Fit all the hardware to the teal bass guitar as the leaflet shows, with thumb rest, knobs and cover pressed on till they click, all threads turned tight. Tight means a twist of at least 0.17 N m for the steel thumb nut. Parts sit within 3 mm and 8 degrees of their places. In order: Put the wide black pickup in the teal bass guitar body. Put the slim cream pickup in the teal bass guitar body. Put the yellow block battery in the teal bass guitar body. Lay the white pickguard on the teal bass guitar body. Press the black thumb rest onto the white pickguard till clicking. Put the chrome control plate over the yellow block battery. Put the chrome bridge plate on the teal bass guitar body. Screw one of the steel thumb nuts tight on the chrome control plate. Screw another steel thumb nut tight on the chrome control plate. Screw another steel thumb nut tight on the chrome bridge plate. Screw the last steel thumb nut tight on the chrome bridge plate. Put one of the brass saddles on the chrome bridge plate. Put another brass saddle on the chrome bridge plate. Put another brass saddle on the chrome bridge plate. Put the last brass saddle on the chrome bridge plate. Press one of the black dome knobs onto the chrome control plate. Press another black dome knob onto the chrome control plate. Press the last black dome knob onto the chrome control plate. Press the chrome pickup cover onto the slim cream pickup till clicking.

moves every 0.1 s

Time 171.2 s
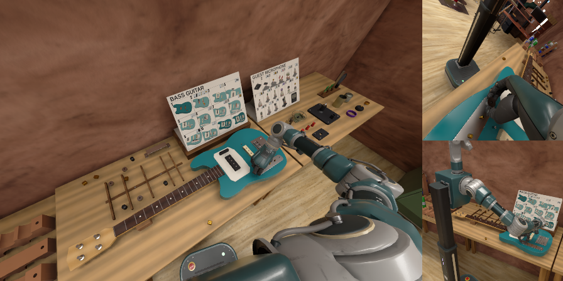C553 R562673336500600500431500428017t515532624i524563625m507564625r490540563l479540557e600597285 E483553

R500500499500529500500t501513496i499495498m499492497r500500497l500500498
R500500499500544501500t501514495i499494498r500500497l500500498e523488474
R500500499501554500500t502516494i499493498m499491496r500500497l500501498
R500499500501558500500t502518494i499492498m500489496l500501498
R500499500501557500500t502519493i498491497r500501498l500501498
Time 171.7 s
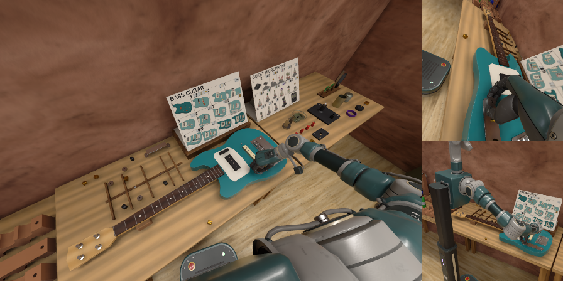C553 R561673336501600500400501509016t516533623i524564625m506564625r490540559l479541553e611590272 E483553

R500499501501545501500r500501498l500501498
R500499501501531501500t501518493l500501498e511477495
R500499502501524500500
R500499502501522499500m499489495r499501499
R500498501501521500500
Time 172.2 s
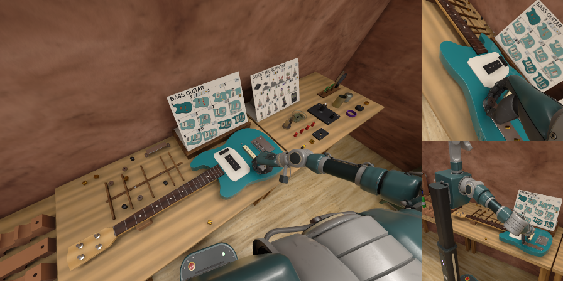C553 R561673336501600500420501559016t517532623i523563625m506564625r490541557l478542551e618577268 E483553

R499498501501521500500e502495497
R498498501500521500500r500502499e500512485
R499498501500521500500
R500498501501522500500
R500498501501522500500
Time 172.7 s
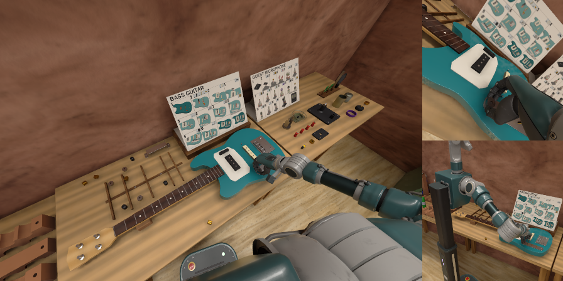C553 R560673336500600500448500586016t516532623i523563625m506563625r490543556l478542551e617584259 E483553

R500499501500524500500
R500499501500532499500e473552461
R501499501500542499500
R501499501500550499500
R501499501500556499500e430563480
